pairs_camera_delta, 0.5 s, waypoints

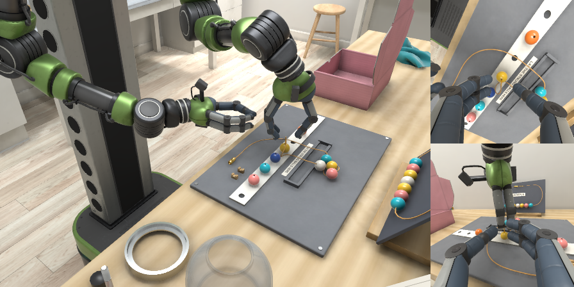R 78 -62 831, 96 17 -24, -29 56 -77, 14, tips 0 -16 145, 12 15 146, -12 16 147. L 169 -28 820, 0 81 58, 99 7 -10, 34, tips 0 26 146, 12 -24 146, -12 -25 147. Base. Camera 523, 0 -81 -59

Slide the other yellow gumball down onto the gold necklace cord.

R: position x=+0 y=+0 z=+0 grip=-1 thumb thumb_x=+0 thumb_y=-1 thumb_z=+0 index index_x=+0 index_y=+0 index_z=+0 middle middle_x=+0 middle_y=+0 middle_z=+0 | L: position x=+0 y=+30 z=+23 rotation rx=+0.0 ry=-11.5 rz=-8.8 grip=-1 thumb thumb_x=+0 thumb_y=+0 thumb_z=+0 index index_x=+0 index_y=-1 index_z=+0 middle middle_x=+0 middle_y=+0 middle_z=+0 | base forward=+0 left=+0 turn_left=+0.0
